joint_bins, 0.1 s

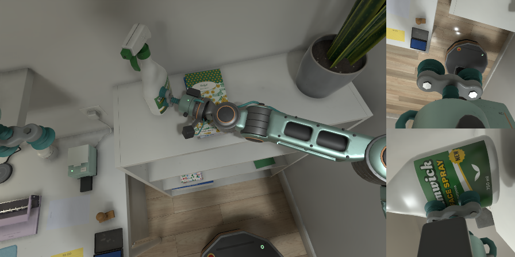R joints 99 4 72 67 -7 8 15, 723 184 1145, 58 81 -6, -3 -5 -100, 0. L joints 161 9 -11 60 -28 -100 14, 530 351 1382, 0 0 -100, 0 -100 0, 40. Torso joints 667. Camera 395 131 1620, 41 -2 -91, -19 -98 -6

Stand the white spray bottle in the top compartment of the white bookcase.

131 133 127 147 126 139 126 0 128 128 128 128 128 128 128 255 128
